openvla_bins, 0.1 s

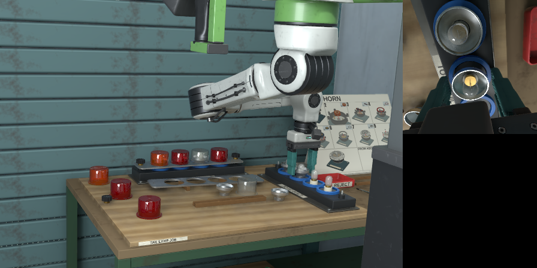R 310 112 1754, -5 98 20, 91 -4 41, 61. Base. Camera 511, 5 -98 -20

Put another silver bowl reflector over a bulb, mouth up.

128 122 126 128 128 128 167 128 128 128
